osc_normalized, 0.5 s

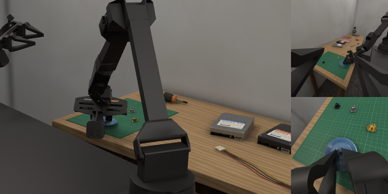R 351 15 17, 54 43 -73, 62 -78 1, 10. L 266 237 237, 55 -83 -10, -82 -53 -20, 66. Camera -571 -1003 534, 70 65 -31, 69 -72 4

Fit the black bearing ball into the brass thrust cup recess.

[0.001, 0.003, 0.002, 0.005, 0.005, -0.005, 1.00, 0.000, 0.000, 0.000, 0.000, 0.000, 0.000, -1.00]
